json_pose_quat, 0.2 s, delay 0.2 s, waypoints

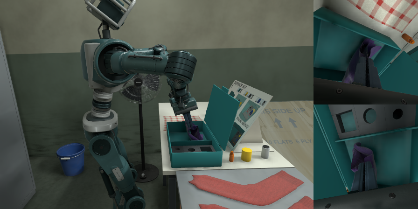R 375 -233 932, 28 -5 -96, -93 23 -28, 2. L 405 -125 931, 25 -26 -93, 96 -1 26, 4. Base. Camera -21 -1085 1309, 25 93 -28, 96 -27 -3
{"right": {"position": [0.375, -0.233, 0.932], "rotation": [0.095, -0.613, 0.777, -0.105], "gripper": 0.002}, "left": {"position": [0.405, -0.125, 0.931], "rotation": [0.184, 0.710, 0.680, 0.002], "gripper": 0.004}, "base": [0.000, 0.000, 0.000]}

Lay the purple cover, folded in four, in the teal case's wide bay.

{"right": {"position": [0.329, -0.221, 0.885], "rotation": [0.042, -0.618, 0.785, -0.034], "gripper": 0.003}, "left": {"position": [0.360, -0.114, 0.885], "rotation": [0.141, 0.711, 0.688, -0.023]}}
